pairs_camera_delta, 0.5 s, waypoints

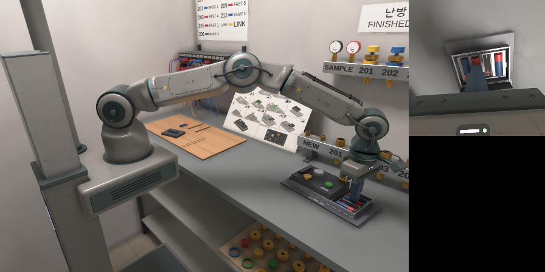R 435 174 738, 5 92 40, -87 24 -43, 0. Base. Camera 511, -5 -92 -40

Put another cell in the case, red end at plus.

position x=+2 y=+3 z=+1 rotation rx=+0.1 ry=+0.0 rz=+0.0 | base forward=+0 left=+0 turn_left=+0.0
